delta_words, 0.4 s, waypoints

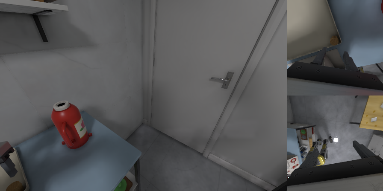R 466 35 92, 0 100 0, 96 0 -28, 110. L -501 440 181, 8 98 -16, 95 -2 32, 54. Base. Head 16 31. Camera 564, 0 52 86, 100 0 0

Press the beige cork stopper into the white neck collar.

R right 0 L left 3 down 16 near 1 tipnear 1 ccw 6 tipleft 1 B500500500
